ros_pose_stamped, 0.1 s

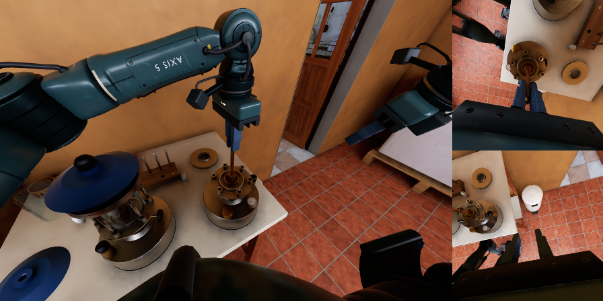R 318 -378 291, 42 12 -90, 26 -97 -1, 31. L 391 -103 265, 0 0 -100, 96 28 0, 9. Base. Camera 112 -20 488, 75 -18 -64, -23 -97 0
right_pose: {position: {x: 0.3175, y: -0.3783, z: 0.2911}, orientation: {x: -0.967, y: -0.125, z: -0.219, w: 0.033}}
right_gripper: {position: 0.0307}
left_pose: {position: {x: 0.3907, y: -0.1034, z: 0.2651}, orientation: {x: -0.600, y: -0.800, z: 0.003, w: 0.000}}
left_gripper: {position: 0.0092}
base: {forward: 0.0000, left: 0.0000, turn_left: 0.000}

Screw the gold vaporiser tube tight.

right_pose: {position: {x: 0.3175, y: -0.3784, z: 0.2909}, orientation: {x: -0.967, y: -0.125, z: -0.219, w: 0.033}}
left_pose: {position: {x: 0.3899, y: -0.1031, z: 0.2641}, orientation: {x: -0.600, y: -0.800, z: 0.004, w: 0.004}}
left_gripper: {position: 0.0232}
base: {forward: 0.0000, left: 0.0001, turn_left: 0.000}
